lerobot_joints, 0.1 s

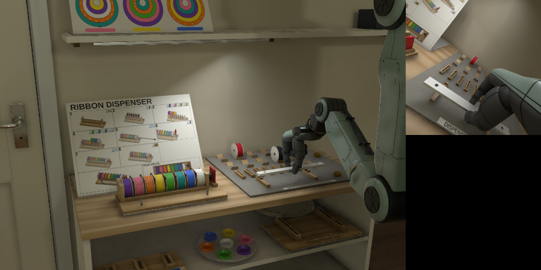R joints 30 -9 126 8 -75 -10, 482 -179 65, 10 -3 -99, 94 -32 11, 6, tips 19 38 148, 22 72 150, 8 53 81, -13 49 72. Torso joints 672. Base. Camera -320 851 542, 74 -61 -28, -64 -77 0
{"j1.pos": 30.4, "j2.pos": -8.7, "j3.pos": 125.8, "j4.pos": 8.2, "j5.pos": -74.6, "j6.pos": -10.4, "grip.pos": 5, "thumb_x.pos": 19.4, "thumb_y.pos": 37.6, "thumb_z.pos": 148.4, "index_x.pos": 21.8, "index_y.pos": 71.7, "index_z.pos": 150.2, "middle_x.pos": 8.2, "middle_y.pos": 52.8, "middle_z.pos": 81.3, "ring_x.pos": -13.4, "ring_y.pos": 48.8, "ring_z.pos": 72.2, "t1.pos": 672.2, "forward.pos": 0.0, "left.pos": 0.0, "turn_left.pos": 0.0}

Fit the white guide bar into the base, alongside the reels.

{"j1.pos": 23.9, "j2.pos": -8.5, "j3.pos": 128.7, "j4.pos": 3.6, "j5.pos": -77.3, "j6.pos": -4.4, "grip.pos": 0, "thumb_x.pos": 20.3, "thumb_y.pos": 46.9, "thumb_z.pos": 145.9, "index_x.pos": 22.9, "index_y.pos": 63.0, "index_z.pos": 147.0, "middle_x.pos": 8.2, "middle_y.pos": 52.8, "middle_z.pos": 77.3, "ring_x.pos": -13.4, "ring_y.pos": 49.8, "ring_z.pos": 69.2, "t1.pos": 672.2, "forward.pos": 0.0, "left.pos": 0.0, "turn_left.pos": 0.0}
